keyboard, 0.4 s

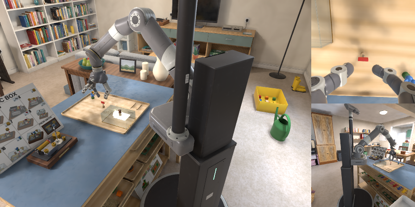R -355 666 1148, 0 100 0, -91 0 41, 35, tips 0 -30 176, 30 125 157, 0 28 178, -30 122 159. Base. Camera 1566, 0 54 84, 100 0 0

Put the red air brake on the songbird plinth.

> f22 x1 ring 0 1 -2
